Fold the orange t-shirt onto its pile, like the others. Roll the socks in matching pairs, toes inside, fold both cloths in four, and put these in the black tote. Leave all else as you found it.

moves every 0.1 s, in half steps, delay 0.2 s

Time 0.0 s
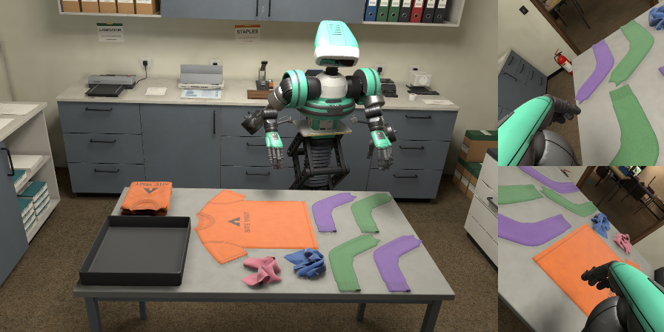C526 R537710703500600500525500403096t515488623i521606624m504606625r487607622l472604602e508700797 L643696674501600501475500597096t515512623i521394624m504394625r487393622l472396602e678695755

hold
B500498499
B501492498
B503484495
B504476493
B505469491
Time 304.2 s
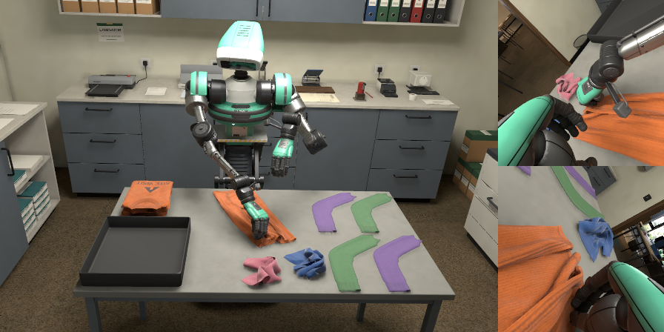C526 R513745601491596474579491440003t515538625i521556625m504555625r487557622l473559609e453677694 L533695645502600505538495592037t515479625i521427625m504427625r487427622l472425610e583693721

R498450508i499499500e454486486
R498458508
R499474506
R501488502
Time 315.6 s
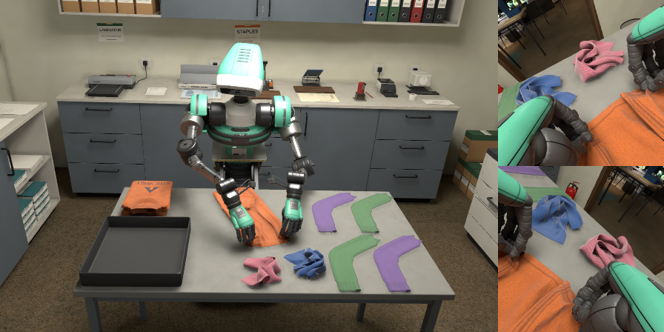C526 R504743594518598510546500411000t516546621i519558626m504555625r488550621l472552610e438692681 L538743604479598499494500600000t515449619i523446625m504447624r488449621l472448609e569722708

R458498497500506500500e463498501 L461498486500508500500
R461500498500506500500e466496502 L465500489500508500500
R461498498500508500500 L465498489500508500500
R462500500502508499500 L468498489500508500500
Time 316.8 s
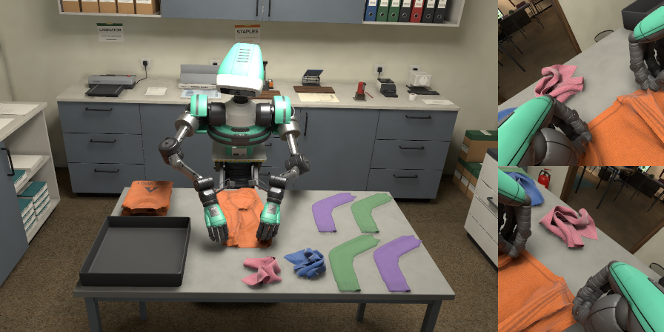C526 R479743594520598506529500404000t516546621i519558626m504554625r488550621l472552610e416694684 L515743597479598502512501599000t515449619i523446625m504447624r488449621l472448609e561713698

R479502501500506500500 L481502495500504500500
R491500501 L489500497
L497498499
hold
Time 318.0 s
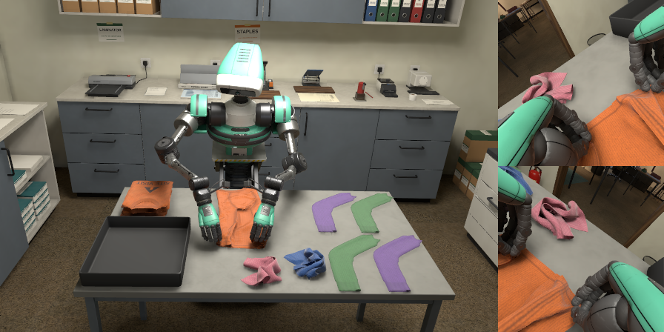C526 R474743594520598506525501403000t516541623i521557625m504556625r488556621l472557610e412694686 L510743596479598503517500599000t515457623i522444625m504444625r488443621l472442609e557711695

Rt500499500 Lr500499500
Rt500498500i500503500m500503499r500503500l500504500 Lt500502500i500497500m500497500r500497500l500497500
Lt500502500i500497500r500497500l500497500
Rt500498500m500502500 L503500501t500502500
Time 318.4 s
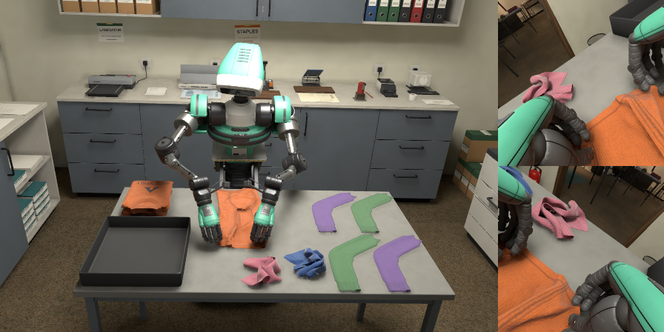C526 R474743594520598506525501403010t515534624i522559625m504559626r488560621l472561610e412694686 L510743596479598503517500599010t515466624i521441625m504441626r488441621l473439609e557711695

hold
Rt500497500i500503500m500503500r500503500l500503500 Lt500503500i500498500m500498500r500497500l500497500
R503498501 Lt500503500i500497500m500497500r500497500l500497500
Rm500503500 L503498501m500498500
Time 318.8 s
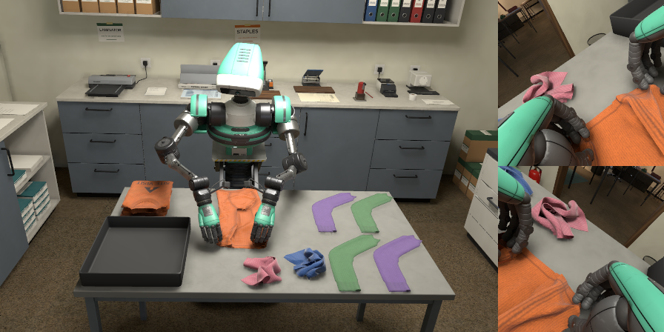C526 R474743594520598506525501403015t515532624i521561625m504562625r488563621l472564610e412694686 L511743596480598503517500599014t515468624i521439625m504438625r488438621l473436609e557711695

R503498501t501496500i500504500m500504500r500504500l500504500 L503498501500498500500t500504500i500495500m500496500r500496500l500496500
R503498501500502500500t501497500r500503500 L503496501500496500500t500502500i500498500m500498500r500498500l500498500
R504494502498504501500t500495500i500506500m500505500r500505500l500505500 L502494503499496498500t500506500i500495500m500494500r500494500l500494500
R504492502497504499500t500498500i500503500m500503500r500502500l500502500 L504492502t500502500i500498500m500498500r500498500l500498500
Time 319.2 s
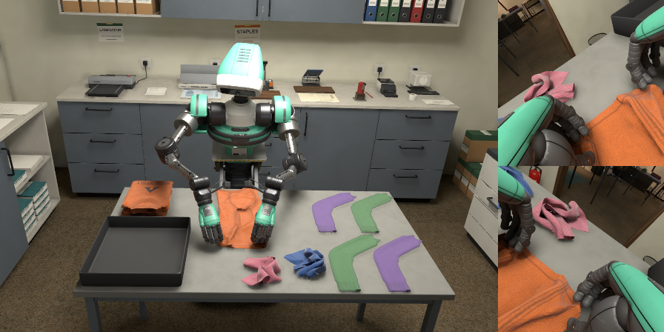C526 R474743594520598506525501403023t515527624i521566625m504566625r488567621l472569610e412694686 L511743596479598503516500599023t515472624i521434625m504434625r488434621l473432609e557711695

R502490503498504501500t500495500i500505500m500505500r500505500l500505500 L505492504499496498500t500507500i500494500m500494500r500494500l500494500
R503488505t500497500i500502500m500503500r500503500l500503500 L505488504t500502500i500498500m500498500r500498500l500498500
R505486504498504501500t500493500i500506500m500506500r500506500l500506500 L505488504498496501500t500507500i500493500m500493500r500493500l500493500
R505486504t500497500i500502500m500502500r500502500l500502500 L507486503t500502500i500498500m500498500r500498500l500498500
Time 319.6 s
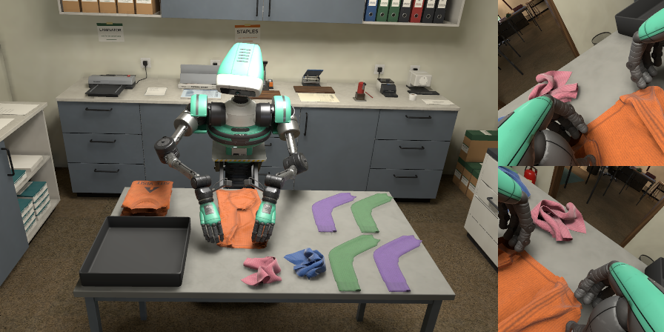C526 R475742595519598504522500402033t515523624i521571625m504571625r487572621l472573610e411694686 L512742596481598502513501599033t515477624i521429625m504429625r488429621l473427609e558711696

R505484504500504500500t500493500i500506500m500506500r500506500l501506500 L508484505499498498500t500507500i500494500m500494500r500494500l500494500
R505482504t500498500i499502500m500502500r500502500l501503500 L506484506499496498500t501502500i500499500m500499500r500499500l500499500
R507486503498502501500t500495500i499505500m500505500r500505500l500505499 L503486505t501506500i500494500m500495500r500495500l500495500
R504490502 L502492503m500496500r500496500l500496500
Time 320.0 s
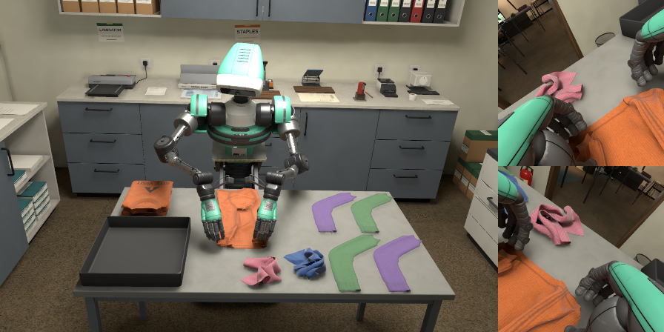C526 R476738595519598503519499402044t515517624i521576625m504577625r487577621l472579610e411693686 L513739597481598500511502599043t514482624i521424625m504424626r488423621l473421609e560712696

hold
Rl500501500 Lt500501500
L500498500
R501498502
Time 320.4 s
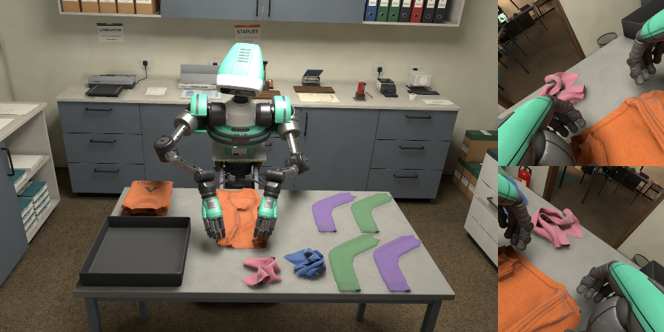C526 R477737596519598502519499402051t515513624i521580625m504580625r487580621l472583609e411692686 L514737597481598500510502600052t515487624i521419625m504420626r488419621l473417609e560712696

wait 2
R508506505t500498500i500502500m500502500r500502500l500502500 L508508505t500502500i500498500m500498500r500498500l500498500
R515514509t500497500i500503500m500503500r500503500l500503500 L512516509t500503500
R520522514t500495500i500505500m500505500r500505500l501502501 L517522513t500505500i500495500m500495500r500495500l500498500
R520524514t500498500i500502500m500502500r500502500l500502500 L519524512t500502500i500498500m500498500r500498500l500498500
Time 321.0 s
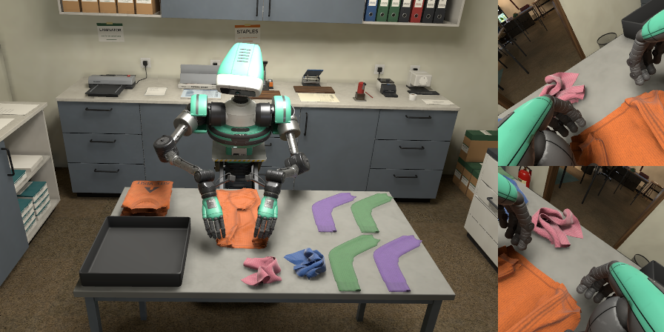C526 R477737596519598502519499402052t515513624i521580625m504581625r487581621l472583609e411692686 L514738598481598500510502599053t515487624i521419625m504419626r488419621l473417609e561712697

R515524509t500496500i500504500m501504500r500504500l500504500 L512526509t500504500i500496500m500496500r500496500l500495500
R508522505 L505522504
R501520502e500502500 L501520502
R498518501m500501500 L500518500
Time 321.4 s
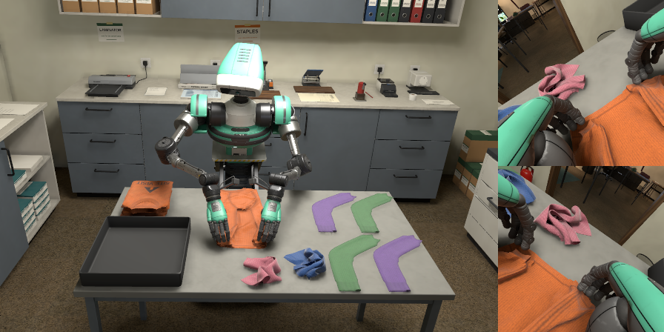C526 R481743598518598502519499402062t515508624i521585625m504586625r487586621l472589609e412695686 L518743600481598500510502599062t515492624i521414626m504415626r488414621l472411609e563716700

R497514499 L500514500
R500512500 L500512500
R500510500
L500508500m500499500
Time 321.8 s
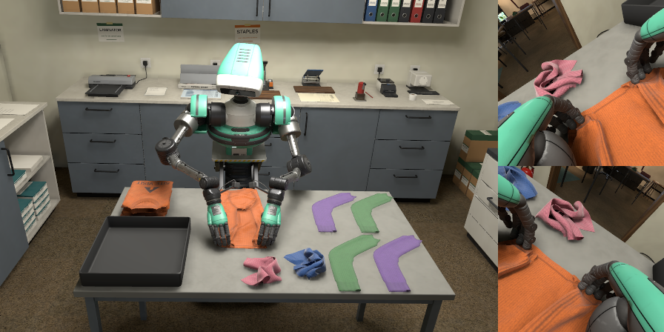C526 R481746598519598502519499402065t515507624i521587625m504587625r487587621l472590609e412695686 L518747600481598500510502599065t515493624i521413625m504413625r487413621l472410609e563717701

L500508500
R500508500m499501501
Rt501499500
Lt500501500
Rt500503500i500497500m500498501r500497500l500498500 Lt500498500i500503500m500502500r500502500l500503500
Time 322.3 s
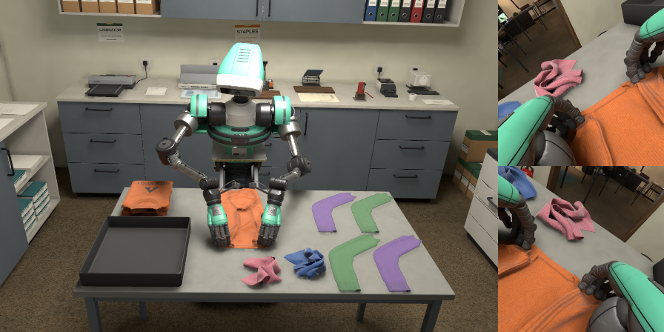C526 R481746598519598501519498402065t515506624i521587625m504586625r487587621l472590609e412696686 L518747600481598499510503599065t515493624i521413625m504413625r487413621l472410609e563717701

Rt500507500i500496500r500493500l500493500 Lt500495500i499502500m500501500r500506500l500506500
Rt500515499i500492500m500496500 Lt500486500i499506500m500503500
Rt501518499i500490500m500494500r500495500l500495500 Lt501479498i499509500m500506500r500504500l500504500
Rt501517498i500490499m500493499r500495500l500496500 Lt501478497i500511499m500508500r500503500l500503500
Rt500509499m500492500r500494500l500494500 Lt501482496i500511498m500510499r500506500l500506500
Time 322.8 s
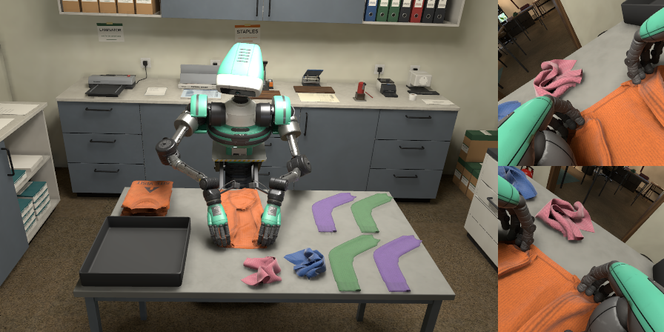C526 R481746598519598501519498402052t515516624i521581625m504585625r487581621l472583609e412696686 L518747600481598499510503599055t516486624i521418626m504414625r488418621l472416609e563717701

Rt500503500i500496500m500493500r500492500l500492500 Lt500492499i500508499m500509500r500509500l500508500
Rt499499501 Lt499499500i500504500l500507500
Rt499496501i500500501m500498501r500498500l500498500 Lt499506502i500499501m500502501r500503500l500503500
Rt499492501i500504501m499501501r500504500l500504500 Lt499512502i500494501m500498501r500497500l500497500
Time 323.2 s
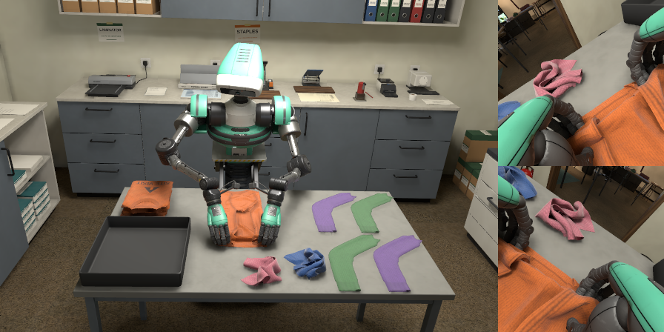C526 R481746598519598501519498402032t516527623i521572625m505576624r487573621l472575609e412696686 L518747600481598499510503599024t516467622i520430624m504425624r488426622l472424609e563717701

Rt499489500i500506500m499503501r500507500l500507500 Lt499515502i500492501m500496501r500494500l500494500
R499508503t500491500 Lt499514501
Rt500493500m500503501 Lt499511501m499496501l500497500
Rt500495500 Lt499508501m499496501
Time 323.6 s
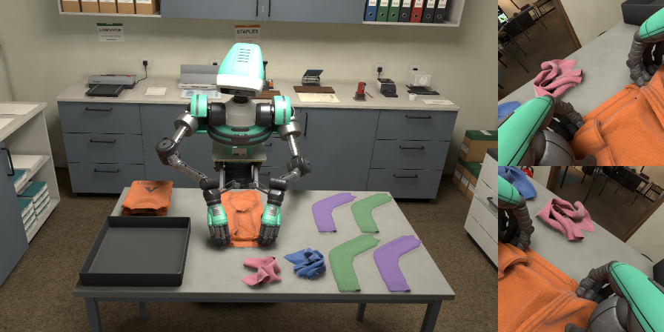C526 R481746598519598501519498402044t515518624i521577625m504577624r487578621l472580609e412696686 L518747600481598499510503599042t515480624i521423626m504424624r488422621l472420609e563717701

Rt500496501 Lt500506501
Rt500502500i500498500m500499501r500497500l500498500 Lt500499500i500503500m500501501r500503500l500503500
Rt500507500m500500501r500494500l500494500 Lt500491499i500504499m500501500r500506500l500506500
Rt501517498i500493500m500497500 Lt501482497i500508498m500503499
Rt502525494i500488498m500494499 Lt502474495i500511498m500506499r500504500l500504500
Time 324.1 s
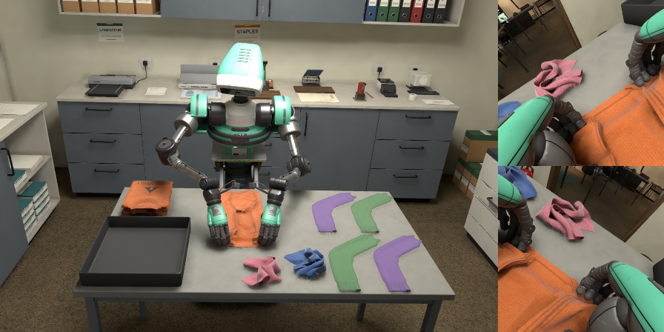C526 R481746599519598501519498402047t515515624i521577625m504577624r487577621l472579609e412696686 L518747600481598499510503599048t515486625i521424626m504423625r488423622l472421609e563717701

Rt502526493i500486498m500492499r500497500l501497500 Lt502477494i500512498m500508499r500503500l500503500
Rt501517495i500489498m500492499r500495500l501495500 Lt501485496i500509499m500508500r500504500l500504500
Rt500506499m500494500r500494500l500494500 Li500506499m500507500r500506500l500506500
Rt500500501m500495500r500494500l500494500 Lt499499501i500503500r500506500l500506500
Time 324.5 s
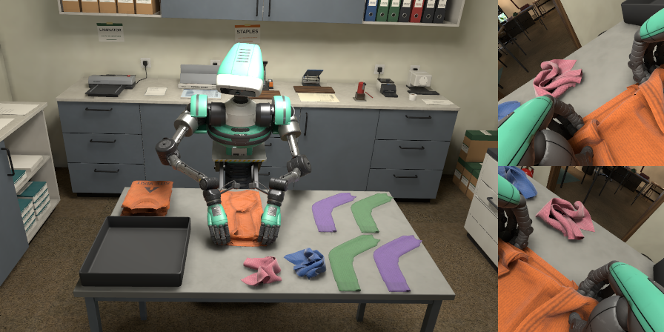C526 R481747598519598501519498402015t517538620i521565624m504572623r487572621l472574609e412696686 L518748600481598499510503599016t517462620i521435623m504428624r488428621l472426609e563717701

Rt500501501m500496501r500495500l500495500 Lt499499500i500504499m500504500r500505500l500506500
Rr500496500l500496500 Li500504500m500504500r500504500
Rt500505498i500495499m500496500r500497500l500497500 Lt500495499i500506499m500504500r500503500l500503500
Rt501512495i500491498m500494499r500497500l500497500 Lt501487495i500509497m500506499
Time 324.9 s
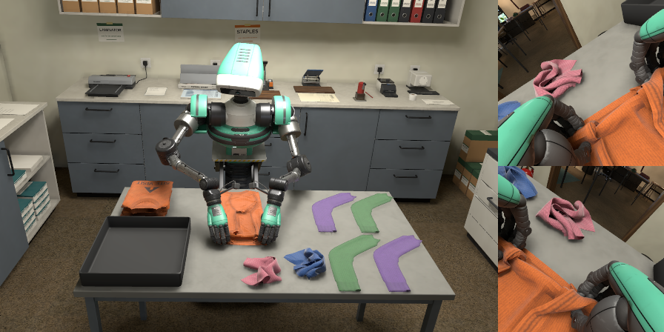C526 R481747598519598502519498402008t517541620i521562623m505566623r487565621l472567609e412696686 L518747600481598499510503599009t517459620i521438623m504434624r488435622l472433609e563717701

Rt501514494i500489497m500494499 Lt501484494i500511497m500507499r500502500l500502500
Rt501515494i500488497m500494499r500498500l500498500 Lt501484493i499511497r500502500l500502500
Rt501516493i499488496m500494499r500498500l500498500 Lt501483493i499512496m500506499r500503500l500503500
Rt501517493i499487496m500494499r500497500l500498500 Lt501482492i499514495m500506498r500503500l500503500
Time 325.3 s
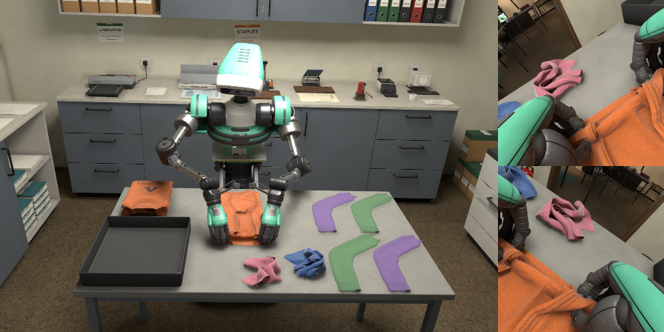C526 R481747598519598502519498402004t517542620i521561624m505562623r487561621l472563609e412696686 L518747600481598499510503599004t517458620i521439624m504438624r488439622l472437609e563717701

Rt501518492m500494499l500498500 Lm500507498r500503500
Ri500486495m500494498r500497500l500498500 Lt502481491i500515495r500503500l501502500
Rt501519491i500485495m500493498l500498500
Rr500498500l500498500 Ll500502500
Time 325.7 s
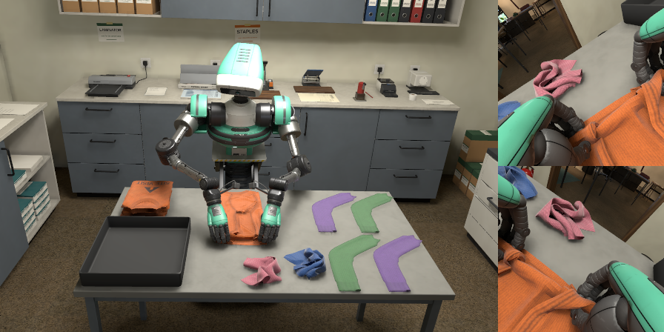C526 R481746598519598502519498402003t517542621i521560625m504560624r487559621l472560609e412696686 L518747600481598499510503599003t517457621i520439624m504440624r487441622l472440609e563717701

Li499516495m501507498r500502500
R498506501t501520491m500493498r500498500 Lt501480491i499516494
Rl500499500 Ll500501500
Rt501521490i498484494 Lt502479490i499516494m500507498r500502499
Rm500492497r500498500l500499500 Li499517494l500501500
Lt502478490l500501500
Lm500508497r500502500
Rl500499500 L501504502l500501500
R498500501t501522490 L499500503t502477489i499518493m501509497r500502500l500501500
R499494506 L500494504
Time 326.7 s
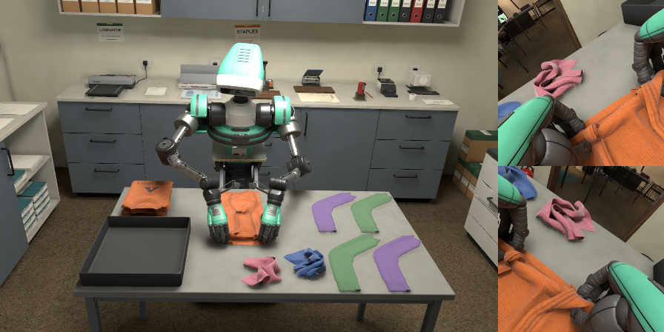C526 R481746599519598502519498402002t517542621i520560625m504559624r487555622l472557609e412696686 L518747600481598499510503599002t517458622i521440626m504441625r487445622l472444609e563717701

R498484508500502500500i500483494 L501484509500498500500l500501500
R498474513m501492497 L501474513r500502500
R499470517497500499500r500499500l501499500 L500470519497500499500i500519493
R501470521t502523489i499482493m501491497 L499470522
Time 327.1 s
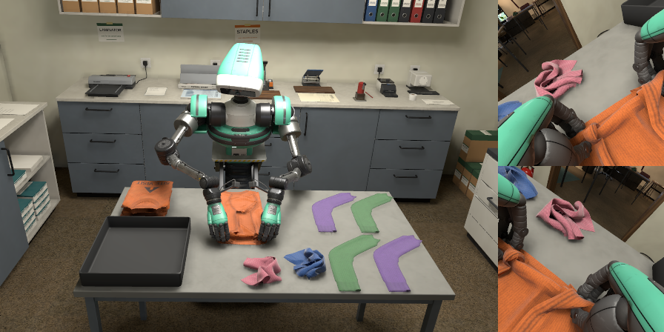C526 R481745599519598502518498402002t517543622i520560625m504559625r487555622l472556609e411695687 L518746601481598499509502600002t517458622i520440626m505441625r487445622l472444609e564717701

R499468524494500499500r500498500 L499470524496500500500i499519493
R498466527492500498500 L498466527491500501500t501476488m500509496l500501500
R497466533491500496500m500491496l500499500 L498466534489500502500
R498466539489498497500 L500466538489500502500r501502499
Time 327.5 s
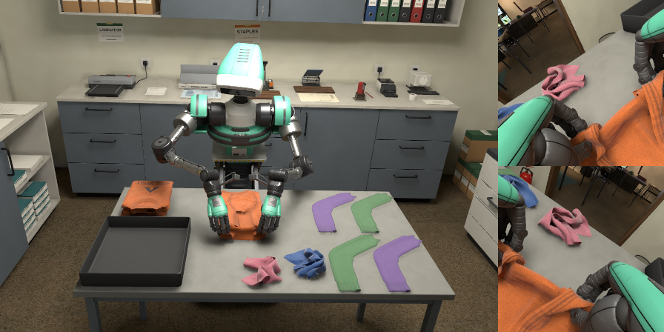C526 R481738604519598499518496402002t517542622i520560626m504559625r487554622l473555609e406694688 L518739605481598497509505599002t518458622i523441626m505441625r487446622l472445609e567718703

R497466542490498499500e464490517 L497466542489500502500
R498466543490500499500e466488516 L498466543491500501500
R498466543492500498500i500481493e469490519 L499468545491502501500e528506523
R498466543491500496500 L498468543489502502500
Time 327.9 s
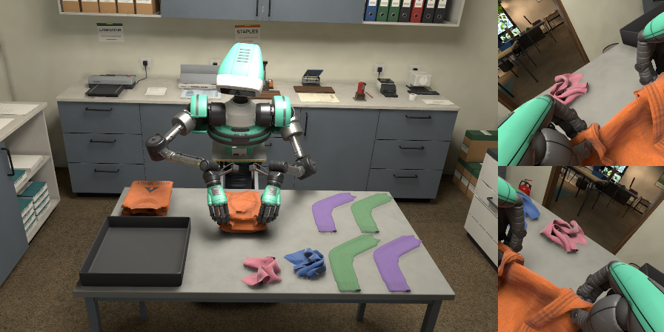C526 R480730612521597490518486403002t517543622i520560626m504559625r487553622l473554609e397692693 L517731614480597487509515599002t518458622i523441626m504442625r488447622l472446609e573723709

R497466542489500497500 L498466543488500500500
R497470542489500497500t501524488m501490496 L498470543488500500500
R499468540486500497500 L497470542487500501500
R499468540486500497500 L497468542487500501500
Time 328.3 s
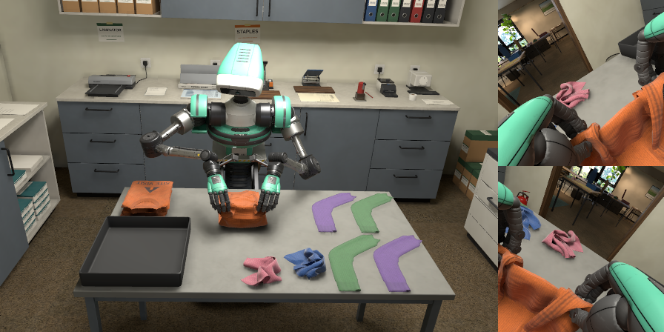C526 R480724620522596483518479404002t518542622i523560626m504559625r487553622l473554609e392691696 L517725622479596480509522597002t518458622i523441626m504442625r488447622l472446609e577724713

R497468542487500498500r500499499 L497468542487500501500
R497470542487498498500 L497470542487500501500
R497470542486498497500 L499472540487500501500
R498470539486500497500 L499472540487500501500
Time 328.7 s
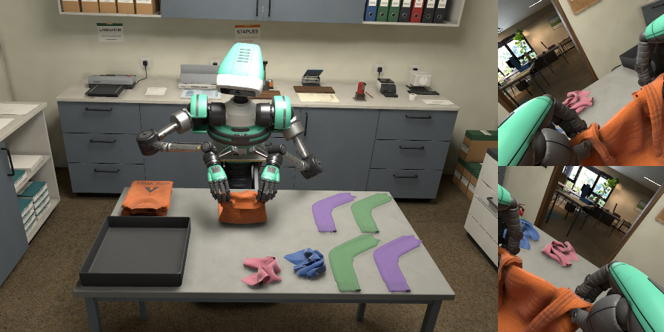C526 R480717628524593474517469406002t518542622i523560626m505559626r487553622l473554609e387691701 L516718630478593471509532594002t518458622i523441626m504442625r488447622l472446609e581726719

R499476533489500497500e485492514 L499478533489500502500t501476488
R500486523493500500500e489492509 L499484522491500501500
R499494510 L499492510
R499498503 L499498503
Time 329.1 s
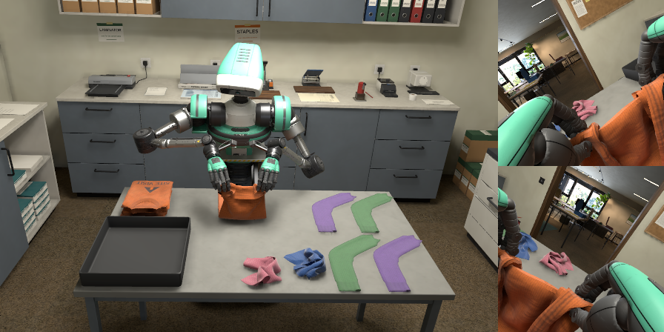C526 R480710637526590464517459410002t518543622i523560626m505559626r487552621l473554609e383690705 L516712639477589461508542591002t518458622i523440626m504442625r488447622l472446609e584727725

Rl500499500
hold
hold
hold
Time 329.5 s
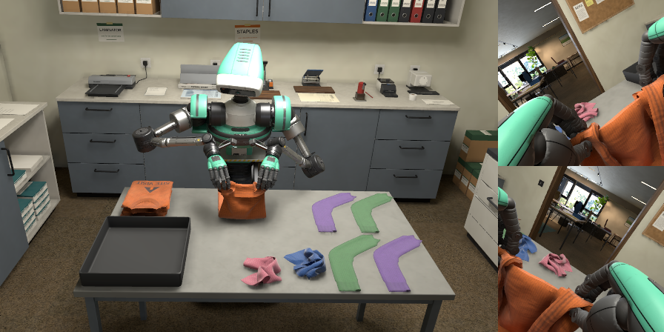C526 R479710638526589463517459410002t518543622i523560626m505559626r487552621l473554609e382690705 L516711639477589460508543590002t518458622i523440626m504442625r488447622l472446609e584727725

R501500497
L500500496 B498500500
R501500494 L500500493 B497500500
R500498493 L500498493 B496500500
R501498490 L502498492 B495500500
